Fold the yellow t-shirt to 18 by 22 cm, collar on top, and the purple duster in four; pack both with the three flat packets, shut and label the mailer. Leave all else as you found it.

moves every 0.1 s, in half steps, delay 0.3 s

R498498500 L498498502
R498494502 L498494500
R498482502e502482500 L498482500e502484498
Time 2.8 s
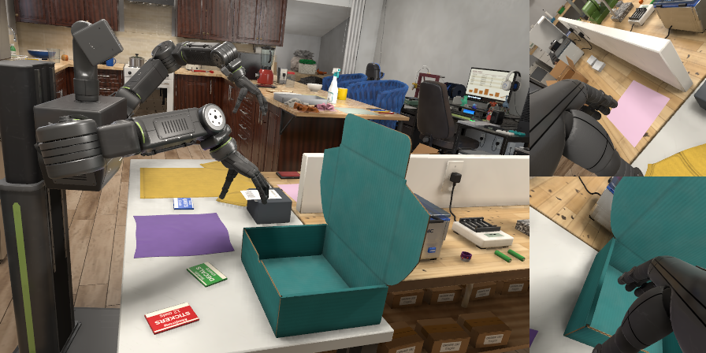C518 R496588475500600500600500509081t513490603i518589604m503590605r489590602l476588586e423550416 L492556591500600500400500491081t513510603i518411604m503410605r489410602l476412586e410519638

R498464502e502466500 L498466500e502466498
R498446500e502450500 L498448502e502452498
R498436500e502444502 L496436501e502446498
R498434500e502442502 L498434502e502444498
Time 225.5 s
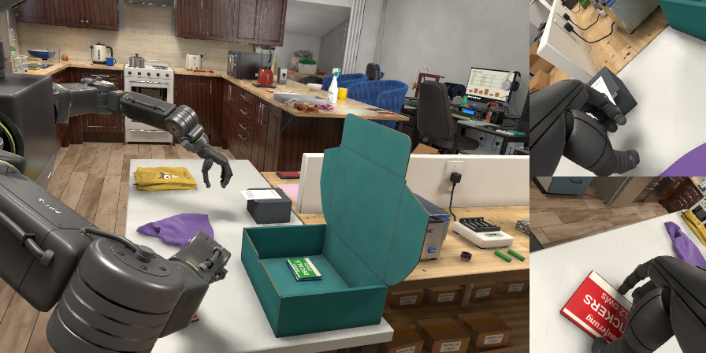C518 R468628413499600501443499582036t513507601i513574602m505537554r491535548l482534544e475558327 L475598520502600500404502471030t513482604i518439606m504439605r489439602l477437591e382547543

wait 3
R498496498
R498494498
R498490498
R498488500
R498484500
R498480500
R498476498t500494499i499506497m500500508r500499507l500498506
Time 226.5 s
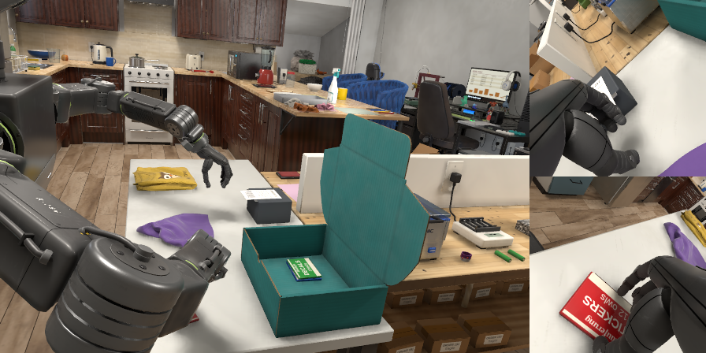C518 R468628413499600501443499582033t513508600i513571602m505537554r492535548l482534544e475558327 L475598520502600500404502471030t513482604i518439606m504439605r489439602l477437591e382547543

R498476498t500497494i499503493
R498474500r500499506
R500476500t500503494i500498494e504486503
R500476500t500505495i500496496e504486503
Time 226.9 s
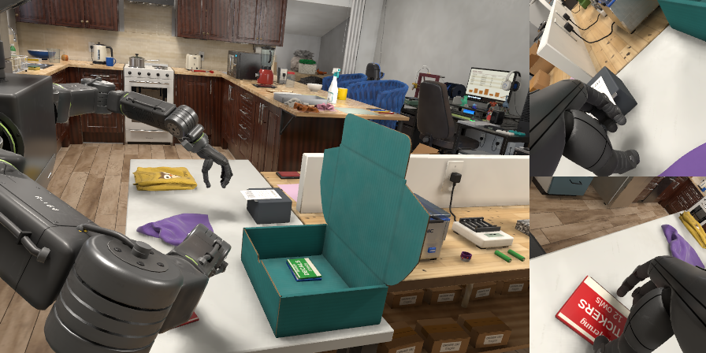C518 R468625413500600501443499582034t513507600i513571601m505537556r492535549l482534545e475557326 L475598520502600500404502471030t513482604i518439606m504439605r489439602l477437591e382547543

R498480498t500504499i501497500l501501500e502484498
Rt500501498i500498498e502492502
Rt500501500i500499500
Rt500499499i500501499
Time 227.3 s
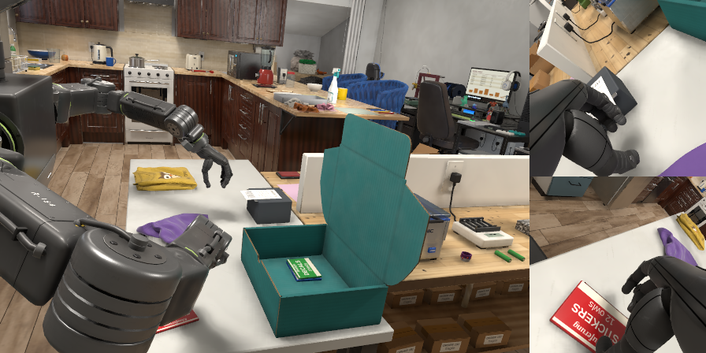C518 R468621413499600501443499582034t513507593i513571593m505537562r492534555l482532550e475555326 L475598520502600500404502471030t513482604i518439606m504439605r489439602l477437591e382547543

Rt500500499i500501500
R498504500t500499500i500501500
R498510500i500501501
R498514502t500496504i500504504
R498516502t500497502i500502502
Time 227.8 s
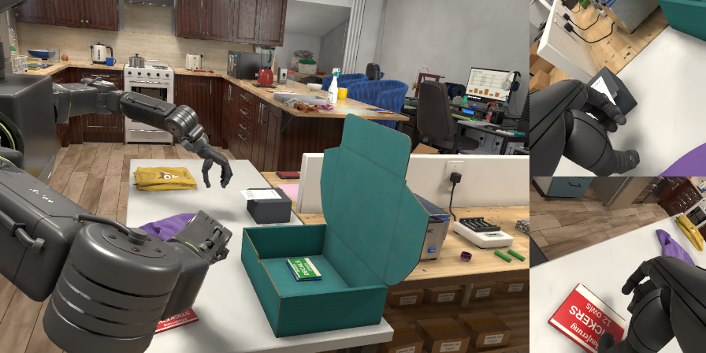C518 R468619413499600501443499582032t513509591i513570592m505537562r492534555l482533550e475553325 L475598520502600500404502471030t513482604i518439606m504439605r489439602l477437591e382547543

R498516502t500494506i500505506
R498518500t500497503i500502502
R498518500t500495506i500505506
R498518500t500498504
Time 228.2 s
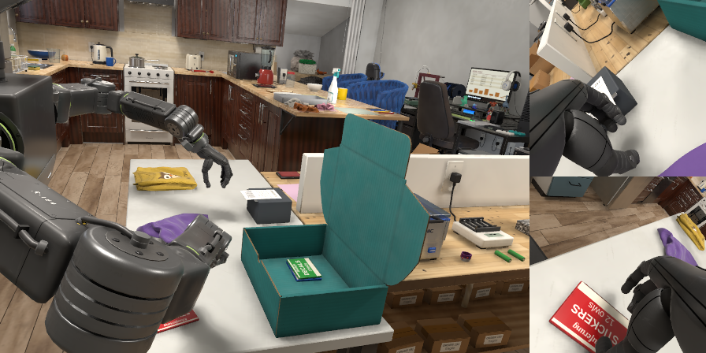C518 R468622414499600501443499582036t513506594i513573595m505537562r492534555l482533550e475554326 L475598520502600500404502471030t513482604i518439606m504439605r489439602l477437591e382547543

R498518500
R498516500t500499501
R500516500
R500516500
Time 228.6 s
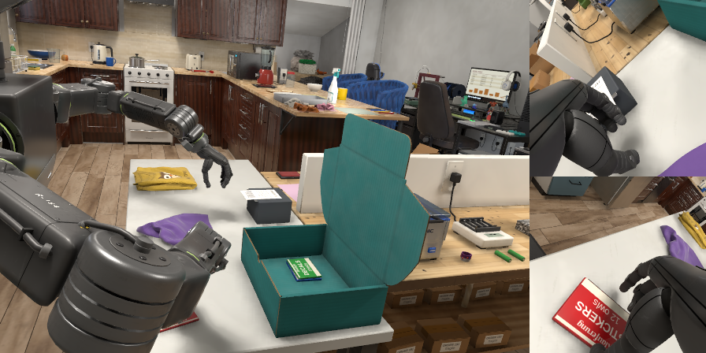C518 R468625414499600501443499582044t513501600i512578601m505537562r492534555l482533550e475556327 L475598520502600500404502471030t513482604i518439606m504439605r489439602l477437591e382547543

R498514498
R498508498
hold
hold
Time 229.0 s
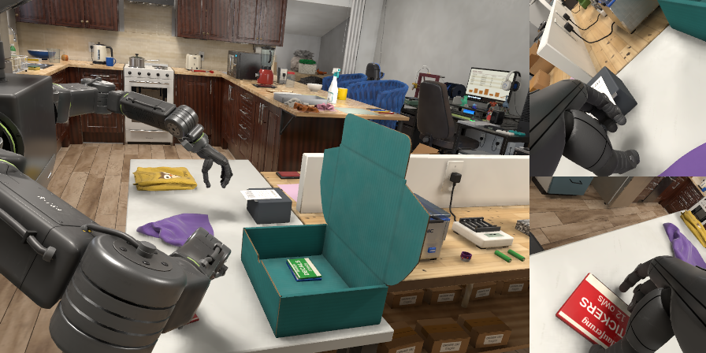C518 R468628414499600501443499582045t513500601i513578602m505537562r492534555l482533550e475558327 L475598520502600500404502471030t513482604i518439606m504439605r489439602l477437591e382547543

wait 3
R500500502
hold
hold
Rt499500500
hold
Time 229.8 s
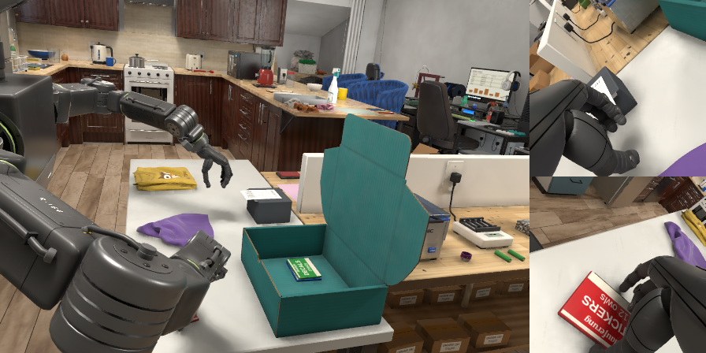C518 R468628414499600501443499582045t513500601i513578602m505537562r492534555l482533550e475558327 L475598520502600500404502471030t513482604i518439606m504439605r489439602l477437591e382547543

Rt499501500
Ri500499499
Rt500504496i500497496
Rt500505500i500496500m500500499
Rt501509500i501492501m500500497r500500498l500500498
Rt501508500i501492500
Rt500505499i500495499m500500497r500500497
Rm500500497l500500498
Rr500500498
